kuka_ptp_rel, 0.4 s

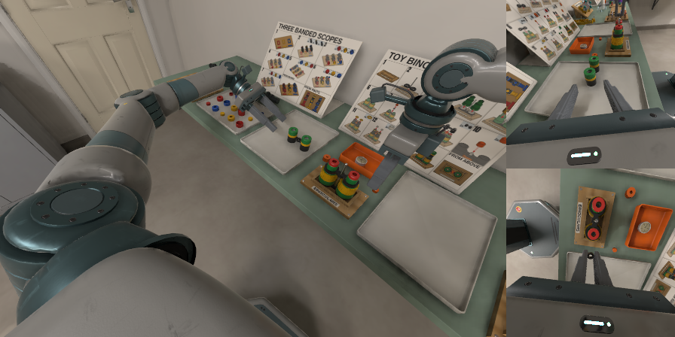R joints 113 16 -105 104 -70 77 4, 537 -3 117, 0 0 -100, 98 -19 0, 15. L joints 66 58 -64 67 136 -80 96, 667 360 58, 7 -86 -50, -100 -9 0, 64. Torso joints 552. Base. Camera 118 51 495, 53 41 -74, 61 -79 0

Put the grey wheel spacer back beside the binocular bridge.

R: PTP_REL {A1 0.13, A2 -6.95, A3 2.19, A4 -8.79, A5 2.02, A6 2.49, A7 -1.09}
R: GRIP(0.0)
L: PTP_REL {A1 0.03, A2 0.01, A3 -0.01, A4 0.13, A5 -0.04, A6 0.07, A7 0.11}
